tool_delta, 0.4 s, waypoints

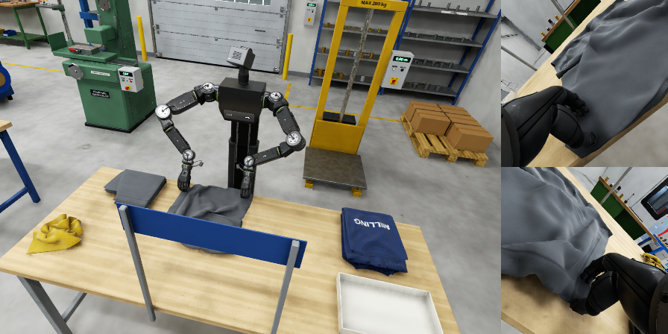R -308 1135 1319, 0 100 2, -20 2 -98, 36, tips 13 15 104, 18 64 105, 4 64 105, -11 64 102, -23 66 92. L 38 1135 1290, 0 100 2, 21 -2 98, 36, tips 13 -15 104, 18 -63 105, 3 -64 105, -11 -64 102, -23 -66 92. Base. Camera 1155, 4 58 81, 100 -7 0

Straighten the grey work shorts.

R500500505500500500468t502522495i500488498m500492499r500492500l500491500 L500500505500500500467t502478495i500512498m500508499r500508500l500509500 B500500500
